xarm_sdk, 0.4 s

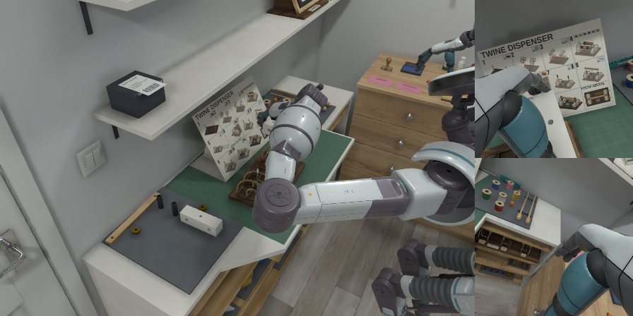R 433 -508 290, 0 0 -100, 100 0 0, 119, tips 21 -14 152, 30 130 154, 6 130 155. L 701 183 199, 13 -28 -95, -94 -35 -3, 119, tips 22 26 145, 30 -140 147, 6 -140 149. Base. Camera -72 1154 1034, 57 -53 -63, -69 -72 -1
right.set_servo_cartesian([432.7, -507.5, 290.3, 179.9, -0.2, 90.0])
right.set_gripper_position(850)
right.move_thumb(21.3, -13.6, 151.9)
right.move_index(29.9, 129.6, 153.6)
right.move_middle(5.7, 130.3, 154.5)
left.set_servo_cartesian([700.7, 182.9, 198.7, -178.3, -17.9, -70.3])
left.set_gripper_position(850)
left.move_thumb(22.3, 25.6, 144.6)
left.move_index(30.0, -140.1, 147.3)
left.move_middle(5.9, -140.2, 148.7)
base.move(0.0, 0.0, 0.0)

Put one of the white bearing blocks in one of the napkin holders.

right.set_servo_cartesian([432.4, -507.7, 290.4, 179.9, -0.2, 90.0])
right.move_thumb(21.2, -13.5, 151.9)
left.set_servo_cartesian([700.2, 183.7, 194.4, -177.6, -17.5, -70.5])
left.move_thumb(20.1, 21.7, 145.6)
left.move_index(29.9, -125.0, 152.4)
left.move_middle(6.0, -133.9, 149.6)
base.move(-0.1, 0.0, 0.0)
